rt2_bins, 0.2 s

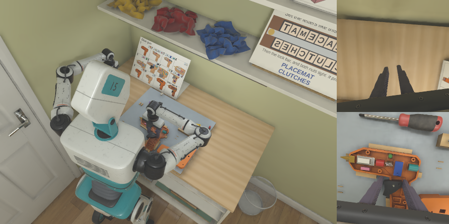R 375 -71 41, 0 0 -100, -18 -98 0, 57. L 591 345 88, 0 0 -100, 100 4 0, 25. Base. Camera -360 -444 1342, 57 22 -79, 41 -91 4

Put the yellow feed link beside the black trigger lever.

0 128 128 130 128 128 128 123 128 128 128 128 128 128 205 128 128 128
